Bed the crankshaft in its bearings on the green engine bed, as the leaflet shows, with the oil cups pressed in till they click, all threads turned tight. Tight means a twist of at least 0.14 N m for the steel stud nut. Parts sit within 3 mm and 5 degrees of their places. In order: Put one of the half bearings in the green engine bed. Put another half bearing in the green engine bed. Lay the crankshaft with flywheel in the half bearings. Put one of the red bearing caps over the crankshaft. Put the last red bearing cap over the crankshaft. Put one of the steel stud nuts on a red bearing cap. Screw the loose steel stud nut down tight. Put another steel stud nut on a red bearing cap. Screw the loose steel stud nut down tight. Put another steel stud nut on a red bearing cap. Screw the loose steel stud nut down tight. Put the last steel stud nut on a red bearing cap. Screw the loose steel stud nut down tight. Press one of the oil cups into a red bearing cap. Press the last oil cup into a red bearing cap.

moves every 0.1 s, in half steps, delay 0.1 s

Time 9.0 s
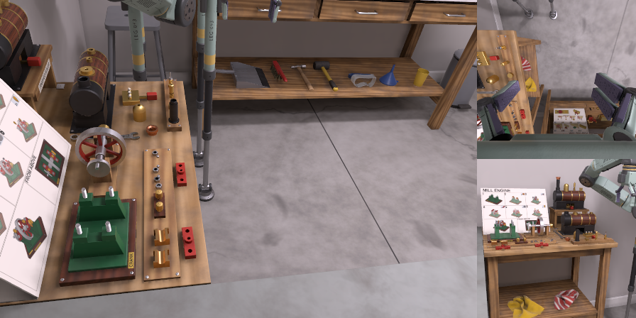C541 R514603517500600500598500518120e433575494

hold
B500502499
B501507497
B503513495
B504520492
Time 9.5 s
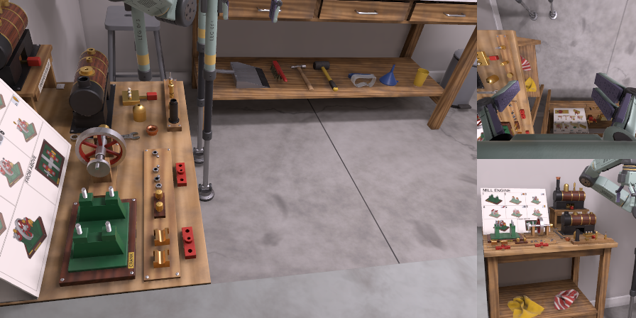C541 R515603517500600500599500517120e434575494

B505526489
B506532487
B507536486
B507538484
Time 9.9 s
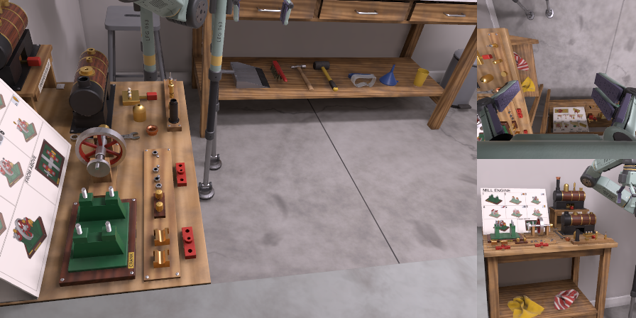C541 R523603514500600500599500514120e441575495

B508541483
B508542483
B508542483
B508540483
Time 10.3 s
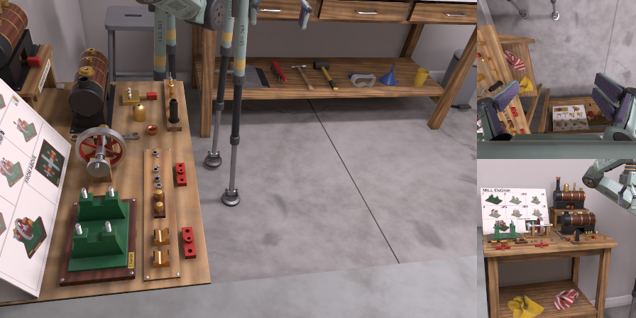C541 R536603510500600500600500509120e452575495

B508538484
B507534486
B506529488
B504524490
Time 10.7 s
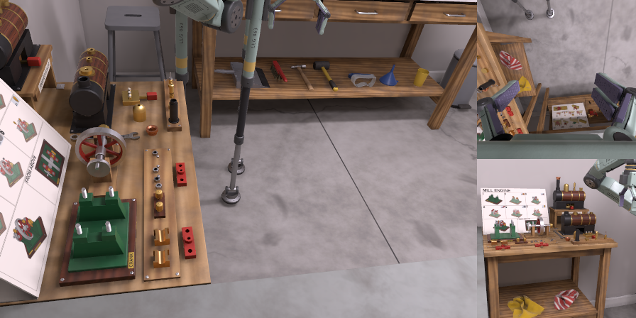C541 R546603506500600500600500505120e462575494

B503518493
B502511495
B501505497
B501502498
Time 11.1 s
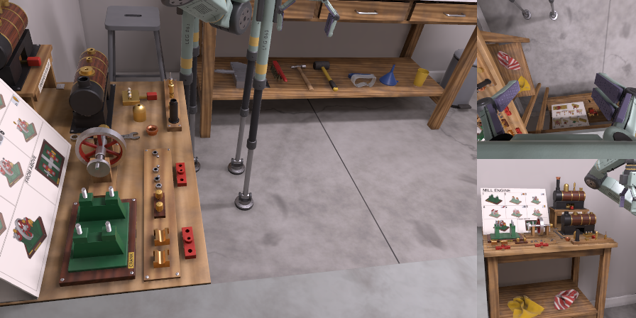C541 R551603504500600500600500502120e467575494

B502504497
B504507495
B506511492
B508514489
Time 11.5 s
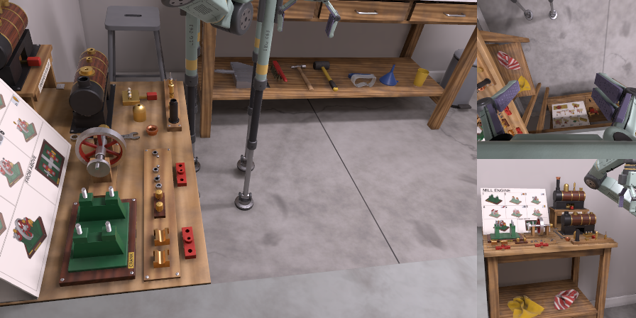C541 R551603502500600500600500501120e468575493

B510517486
B512519484
B514522481
B515525479
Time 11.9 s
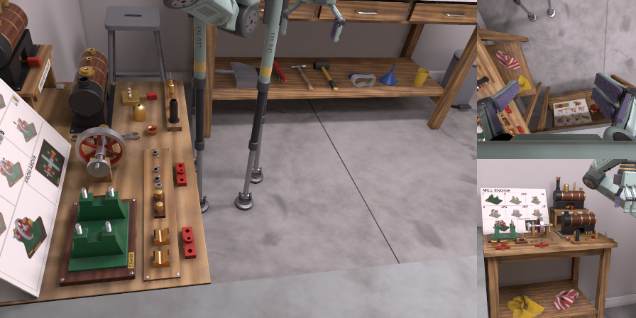C541 R553603496500600500600500497120e469575491

B516528477
B518530475
B520531474
B521534472
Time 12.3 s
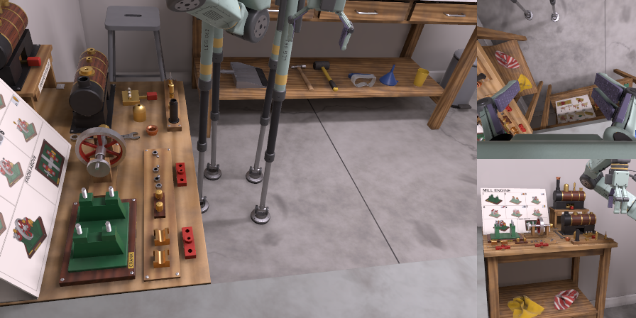C541 R557603484500600500599500489120e473575485

B522536470
B523538468
B525539467
B526541465
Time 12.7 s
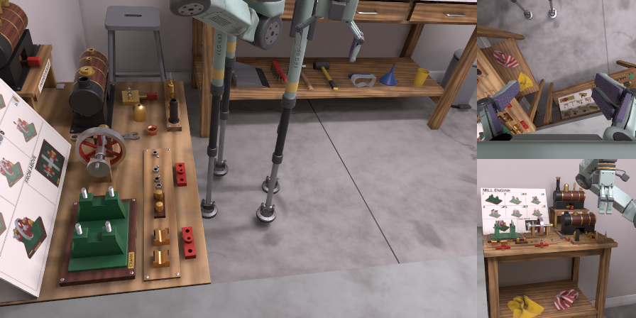C541 R560603470500600500598500480120e476575478

B526542465
B527544463
B528545462
B528545462
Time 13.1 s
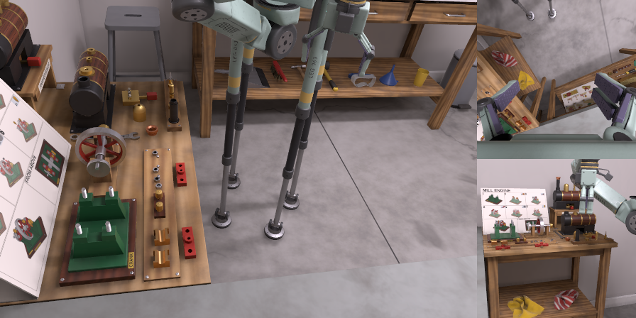C541 R562603455500600500596500471120e479575472

B529545462
B528545462
B529546461
B528546462
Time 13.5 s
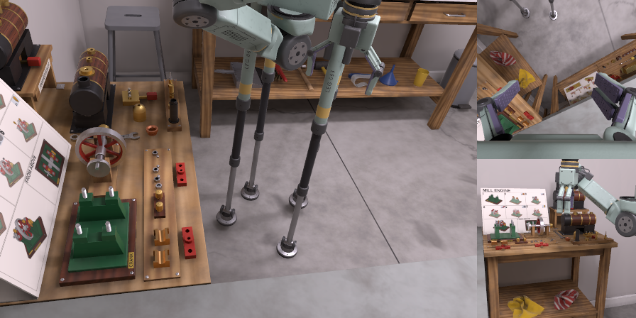C541 R561603437500600500592500460120e481575464

B528545463
B528544462
B527543463
B527543463
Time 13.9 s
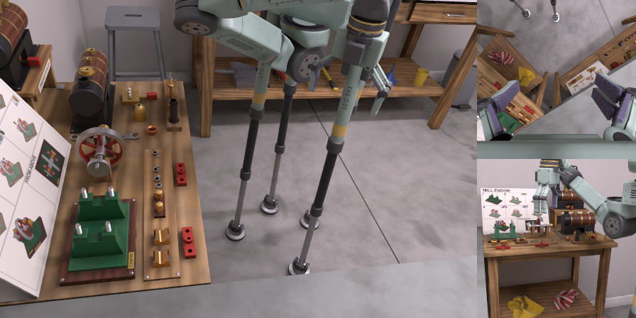C541 R560603419500600500587500450120e483575455

B526542465
B525541466
B525540467
B523537469
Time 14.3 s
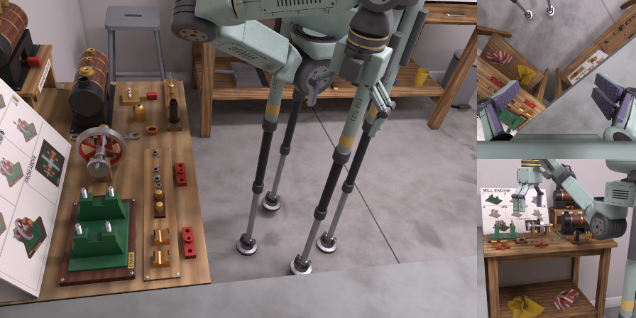C541 R556603403500600500581500441120e483575447

B522535470
B520533472
B519531474
B517529476
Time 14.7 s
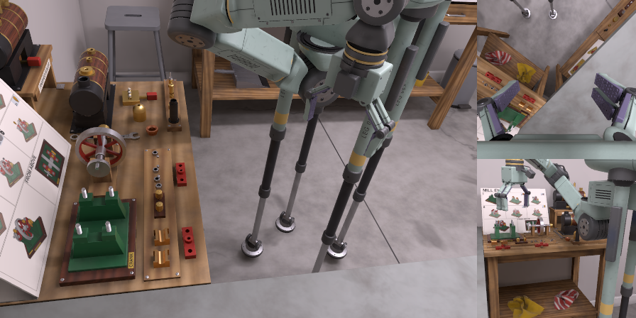C541 R551603389500600500575500434120e483575438

B517527477
B515524480
B513521483
B511518485
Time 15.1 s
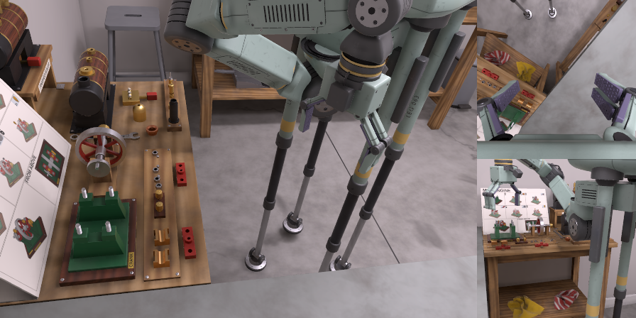C541 R548603380500600500571500430120e482575433

B509515487
B507512490
B505509492
B504507495
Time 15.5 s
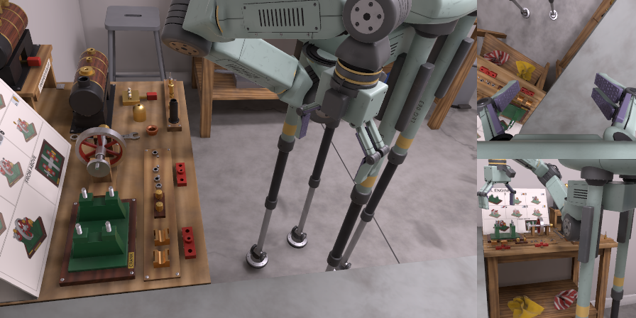C541 R545603376500600500569500427120e482575431

B502503497
hold
hold
hold
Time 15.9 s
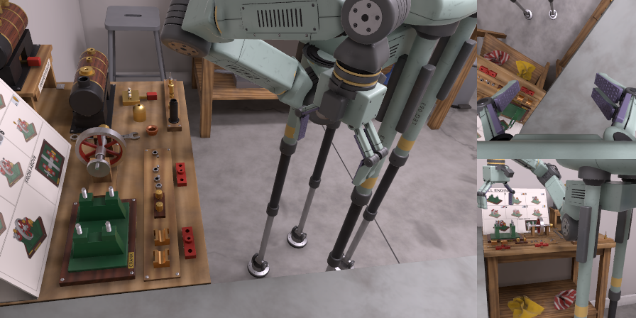C541 R545603375500600500568500427120e482575430

hold
R490506499500502500500
R477512497500506500460
R458524492500510500460
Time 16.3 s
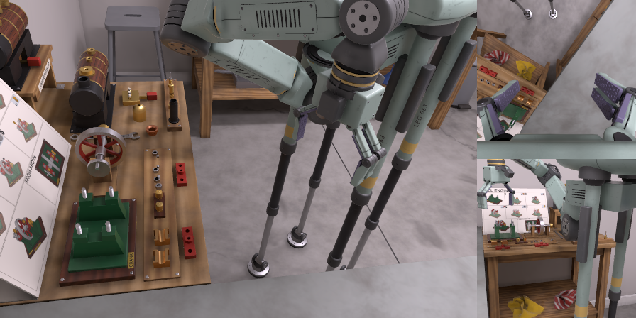C541 R544604375500600500567500426120e481575431

R442536488500514500460
R424546485500518500500
R411552483500522500500
R405556482500522500500e483520554
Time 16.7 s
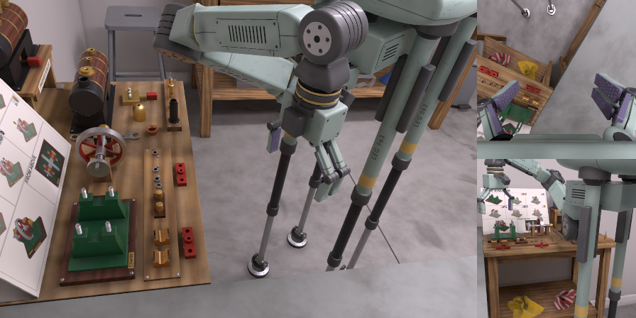C541 R530612372500600500559500419118e477582436

R406556484499522503460e491504559
R406552484499522503460e493508546
R408552483498524501460
R405556482498524501460
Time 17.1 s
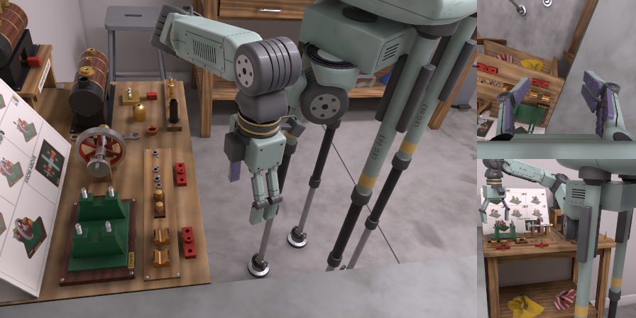C541 R510623369501600501544500410086e474586446

R407556481498522501460
R408554483499522503500
R411552483499522503500
R421548484498520501500
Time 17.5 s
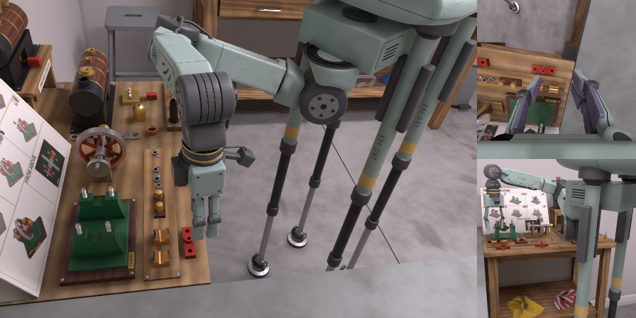C541 R488637365500600500527500404045e471595451

R432544487498516501500
R450542490499512503500
R470538492501508502500
R486528497
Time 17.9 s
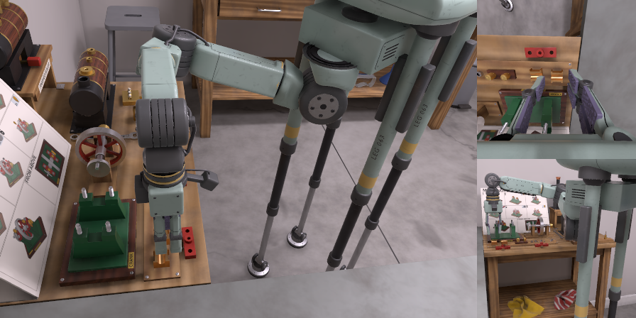C541 R478645363500600500518500402042e470599451

R497518499
R500510500
hold
hold
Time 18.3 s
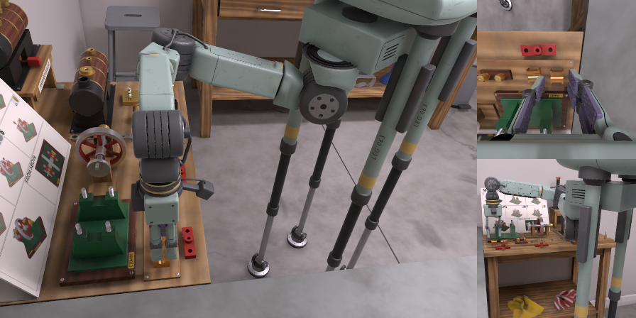C541 R477648362500600501517501402042e469601451

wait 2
R499508498
R496518498
R495526499
R493530500
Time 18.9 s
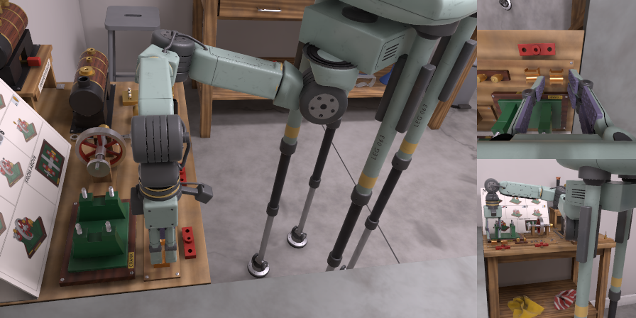C541 R476652362500600501517501402042e469602451

R495532499
R497534499
R500524500
R500516500
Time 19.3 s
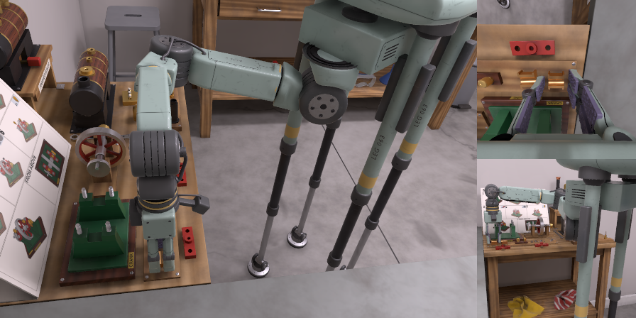C541 R475658362500600501517501402042e469605451

R500508500
hold
hold
R500500500500500500460
R500500500500500500460
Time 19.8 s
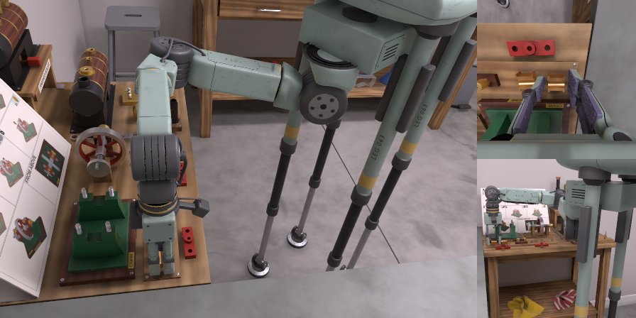C541 R475659362500600501517501402042e469606451

R500500500500500500460
R500500500500500500461
hold
hold
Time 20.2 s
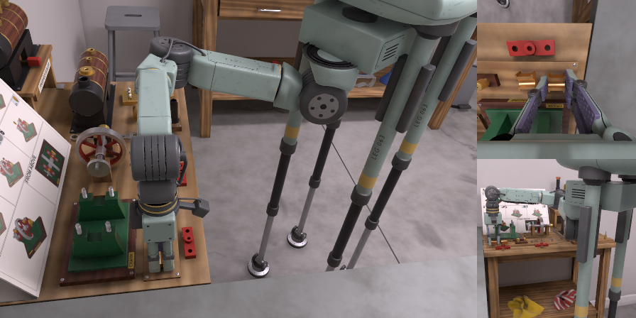C541 R475659362500600501517501402028e469606451

hold
hold
hold
hold
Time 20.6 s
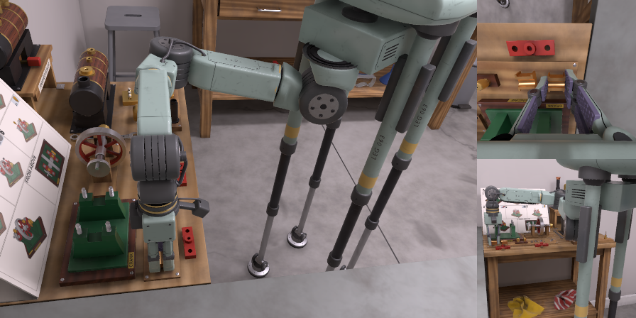C541 R475659362500600501517501402028e469606451

R500490500
R500476500
R496454500
R488436500
R475418501
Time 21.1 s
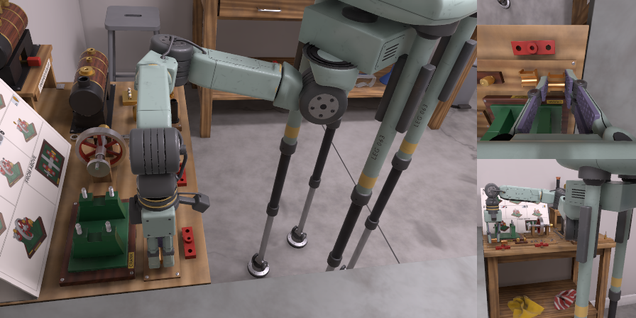C541 R475652362500600500517500402028e469602451

R463412501
R454418502
R449434500
R436458501
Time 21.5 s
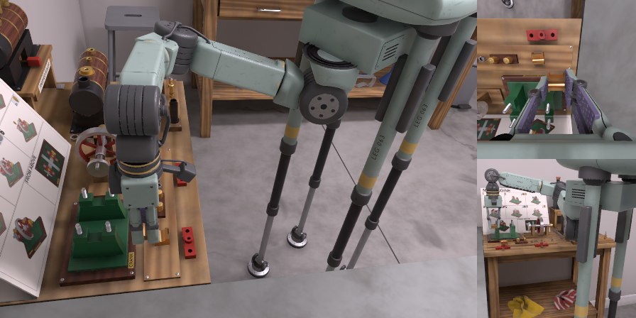C541 R467635362500600500517500402028e471594449

R424478501498502501500
R422496502
R434508502
R454522502
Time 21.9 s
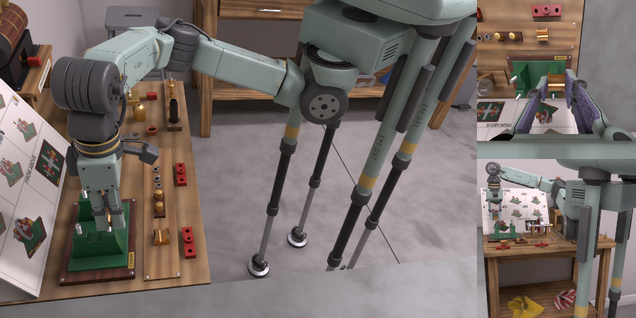C541 R451631362501600500517500401028e471594447

R474532499501500502500
R490528499
R497518499
hold
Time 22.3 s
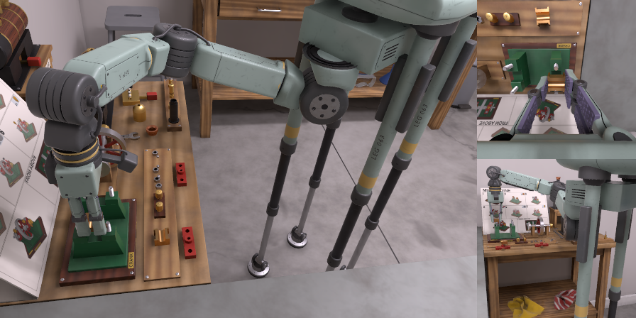C541 R446636362500600500516500401028e471596447

hold
R500500500
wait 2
R498508501500498500500
R498516501
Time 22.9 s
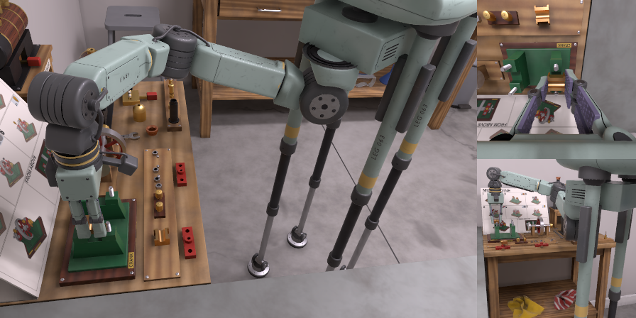C541 R446637362500600500517500401028e470597447

R498522501
R500524500
R500524500
R500524500
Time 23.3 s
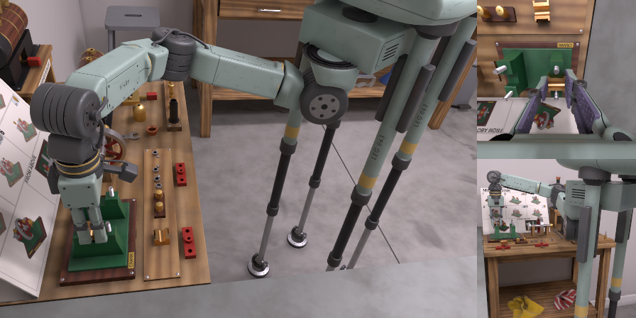C541 R446642363500600500517500402028e470599448

R500534500
R500542500
R500542500
R500536500
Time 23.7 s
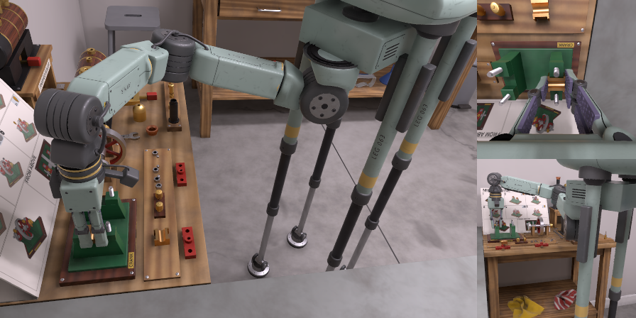C541 R446645363499600500517500402028e469601448

hold
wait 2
R500520500
R500512500
R500506500
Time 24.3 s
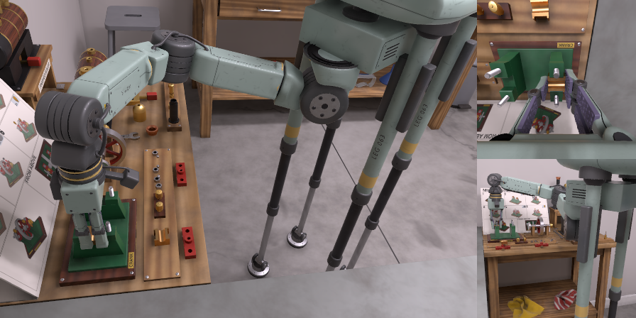C541 R446645363499600499517500401028e469601448

R500502500502500499510
R500500500
hold
hold
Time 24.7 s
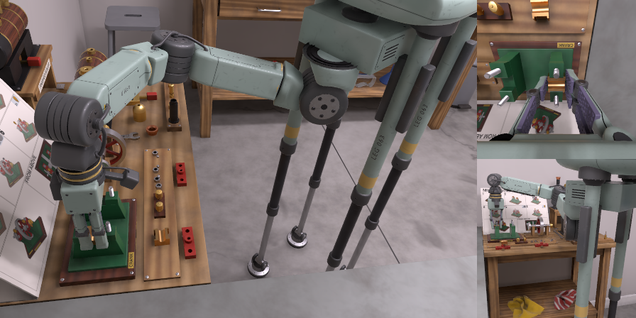C541 R446645363499600500517500402034e470601448

hold
hold
R500490500
R500476500
R504456502
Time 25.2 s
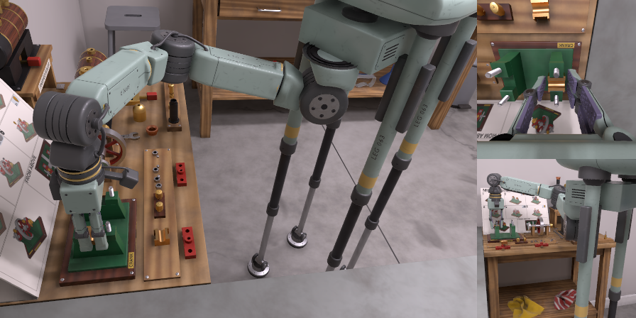C541 R446643363500600500517500401038e470599448

R509444504500498500504
R525448511e511456514
R545464520e512456532
R567484530500498500500e509472546
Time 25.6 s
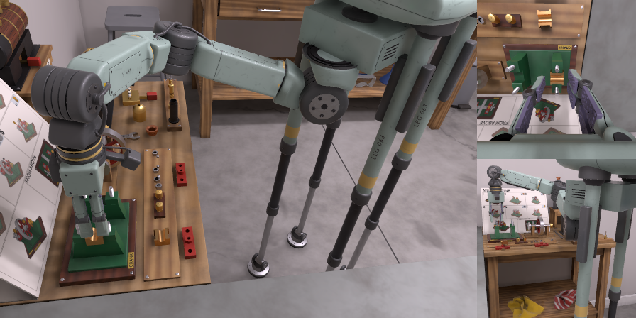C541 R450633364500600500518500402042e472591451

R582502535
R579526535501498497500
R569546529501498497500
R556562523501496497500
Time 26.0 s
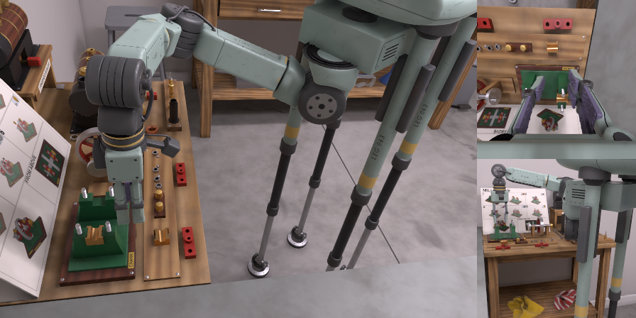C541 R464634370499600500519500402042e472590459

R541566518
R525558511
R516548507
R508534505500500500500
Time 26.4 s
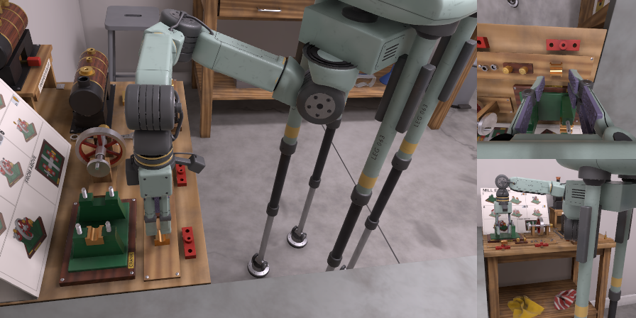C541 R473647374500600500521500402042e471596464

R503522501
hold
hold
hold
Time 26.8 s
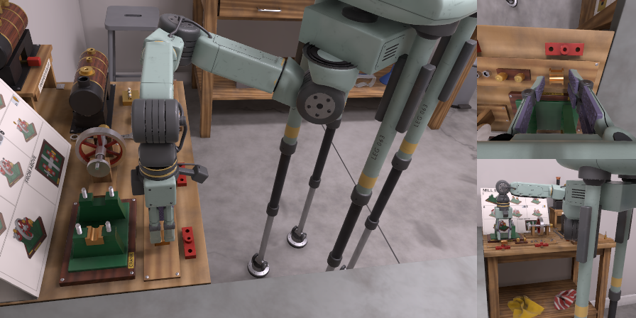C541 R474652375500600500521500402042e471598465

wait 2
R498510501
R498518501
R498526501
R498530501
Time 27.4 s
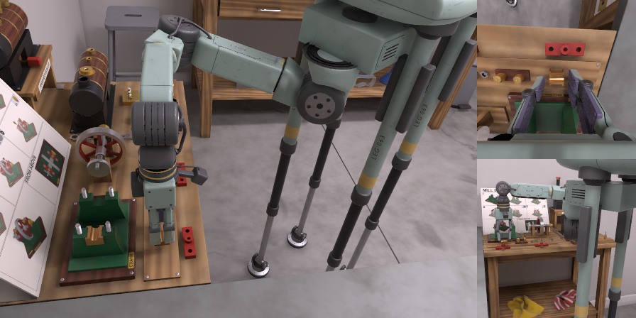C541 R474654375500600500521500402042e470600465

R500526500
R500516500
R499508498
hold
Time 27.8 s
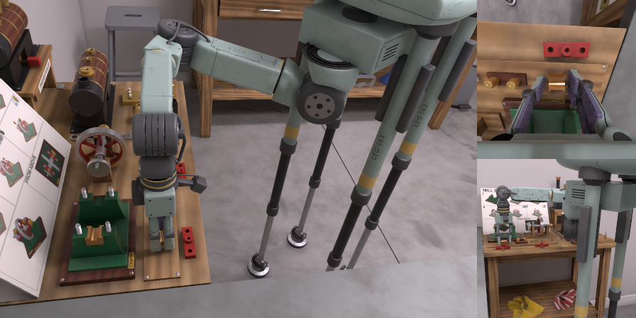C541 R473659375500600500521500402042e470602465

R500500500
R500500500500500500460
R500500500500500500460
R500500500500500500460
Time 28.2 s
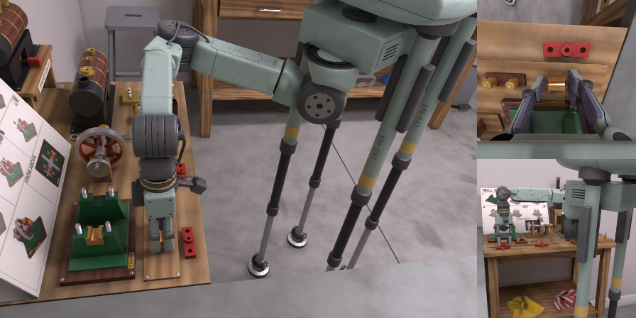C541 R473659375500600500521500402040e470602465

R500500500500500500462
hold
hold
hold
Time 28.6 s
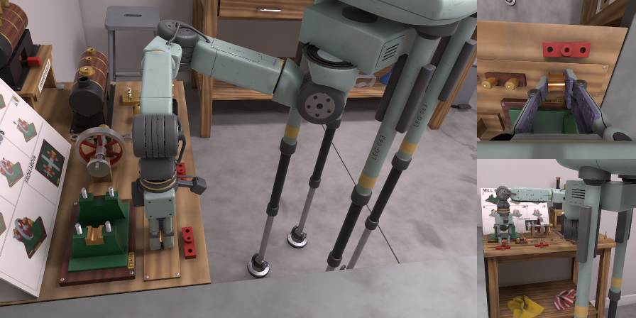C541 R473659375500600500521500402028e470602465

hold
hold
hold
R500490500
R498476501
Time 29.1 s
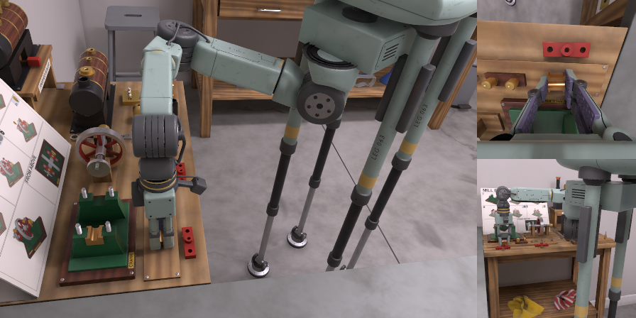C541 R473659375500600500521500402028e470602465

R494454501
R486434504
R469420511
R454416516500502500500
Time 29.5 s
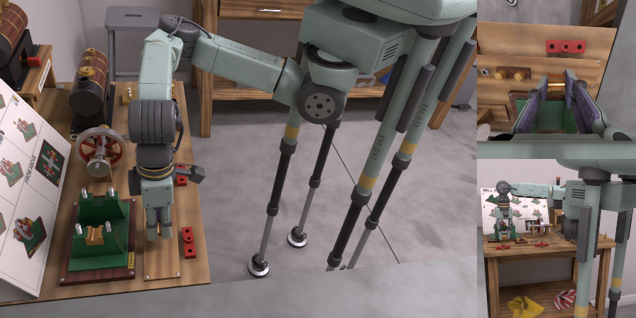C541 R472650375500600500521500402028e471598465

R445422517500504500500
R439430518
R427454522500502500500
R419478525501504502500
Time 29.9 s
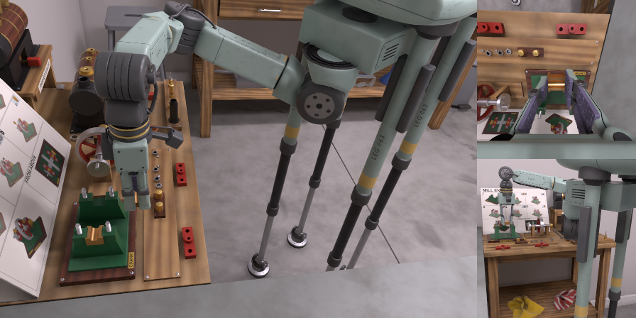C541 R459632379500600500520500402028e473591466

R423498523
R434508518
R454522513
R475532508
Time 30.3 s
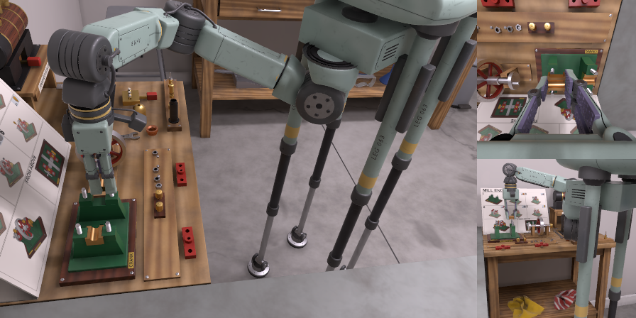C541 R445632383500600500518500402028e473592466

R490530503500502500500
R498518501
R500508500
hold
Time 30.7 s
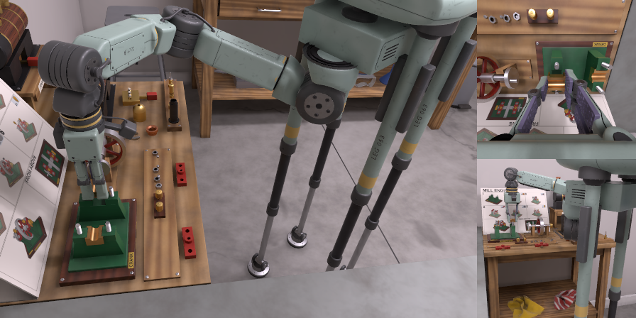C541 R442637384500600500517500401028e472595467

hold
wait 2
R502508499
R502516499
R502522499
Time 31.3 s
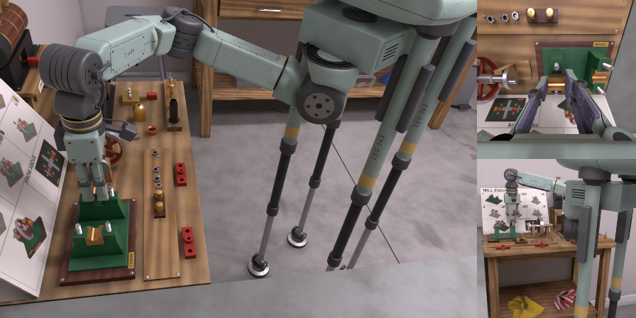C541 R442639384500600500517500401028e472595467

R500522500
R500524500
R500524500
R500534500
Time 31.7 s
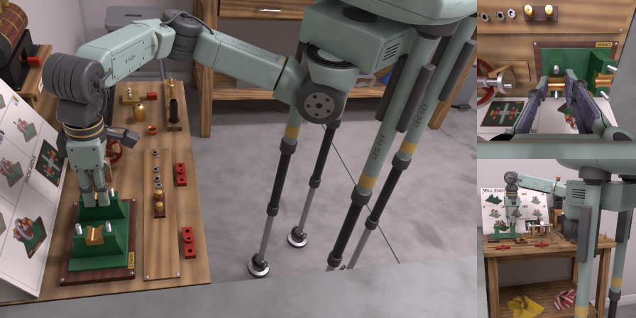C541 R442642384500600500517500401028e472597468

R500542500
R500542500
R500536500
R500530500
